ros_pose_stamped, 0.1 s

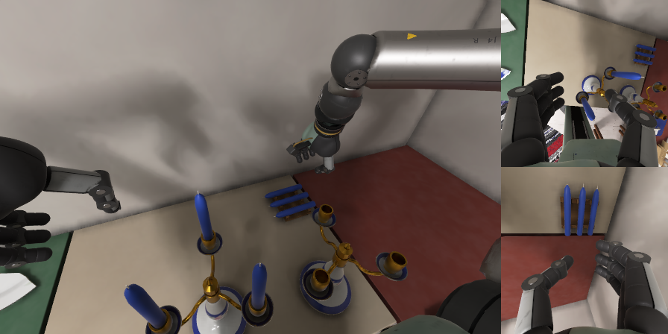R 514 -352 231, 30 -14 -94, 94 20 27, 33, tips 0 -26 145, 23 26 146, 0 25 147, -23 24 147. L 350 120 402, 32 -13 -94, 9 -98 17, 64, tips 0 42 145, 23 -40 147, 0 -40 147, -23 -40 147. Base. Camera 132 -30 620, 71 -25 -66, -34 -94 0
right_pose: {position: {x: 0.5140, y: -0.3516, z: 0.2309}, orientation: {x: 0.629, y: 0.759, z: 0.044, w: 0.163}}
right_gripper: {position: 0.0333}
right_thumb: {thumb_x: 0.0000, thumb_y: -0.0264, thumb_z: 0.1448}
right_index: {index_x: 0.0230, index_y: 0.0256, index_z: 0.1463}
right_middle: {middle_x: 0.0000, middle_y: 0.0245, middle_z: 0.1466}
right_ring: {ring_x: -0.0230, ring_y: 0.0244, ring_z: 0.1465}
left_pose: {position: {x: 0.3504, y: 0.1196, z: 0.4018}, orientation: {x: 0.983, y: 0.060, z: 0.157, w: 0.075}}
left_gripper: {position: 0.0644}
left_thumb: {thumb_x: 0.0000, thumb_y: 0.0417, thumb_z: 0.1450}
left_index: {index_x: 0.0230, index_y: -0.0399, index_z: 0.1466}
left_middle: {middle_x: 0.0000, middle_y: -0.0404, middle_z: 0.1469}
left_ring: {ring_x: -0.0230, ring_y: -0.0398, ring_z: 0.1468}
base: {forward: 0.0000, left: 0.0000, turn_left: 0.000}

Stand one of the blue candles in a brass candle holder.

right_pose: {position: {x: 0.5146, y: -0.3382, z: 0.1867}, orientation: {x: 0.678, y: 0.720, z: 0.018, w: 0.147}}
right_gripper: {position: 0.0312}
right_thumb: {thumb_x: 0.0000, thumb_y: -0.0262, thumb_z: 0.1450}
right_index: {index_x: 0.0230, index_y: 0.0250, index_z: 0.1464}
right_middle: {middle_x: 0.0000, middle_y: 0.0229, middle_z: 0.1468}
right_ring: {ring_x: -0.0230, ring_y: 0.0238, ring_z: 0.1466}
left_pose: {position: {x: 0.3512, y: 0.1206, z: 0.4015}, orientation: {x: 0.983, y: 0.060, z: 0.157, w: 0.075}}
left_gripper: {position: 0.0645}
left_thumb: {thumb_x: 0.0000, thumb_y: 0.0416, thumb_z: 0.1450}
left_index: {index_x: 0.0230, index_y: -0.0402, index_z: 0.1467}
left_middle: {middle_x: 0.0000, middle_y: -0.0407, middle_z: 0.1469}
left_ring: {ring_x: -0.0230, ring_y: -0.0393, ring_z: 0.1469}
base: {forward: 0.0002, left: 0.0000, turn_left: 0.000}
